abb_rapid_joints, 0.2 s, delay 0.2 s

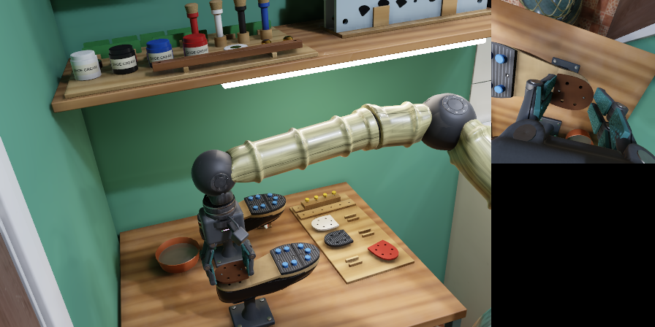R joints 119 -6 88 87 -61 -87 -87, 542 348 156, 0 -1 -100, 3 100 -1, 68. Torso joints 401. Base. Camera -201 464 792, 86 -20 -46, -28 -96 -10
MoveAbsJ [119.1,-5.9,87.7,86.7,-60.9,-87.1,-87.1], vmax, fine, tool0;
g_MoveTo 67.7;
Set_torso [401.2];
Set_base [0.0,0.0,0.0];

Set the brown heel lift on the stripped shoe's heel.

MoveAbsJ [118.1,-5.9,87.6,87.5,-62.1,-86.5,-86.6], vmax, fine, tool0;
g_MoveTo 62.9;
Set_base [0.2,0.0,0.0];
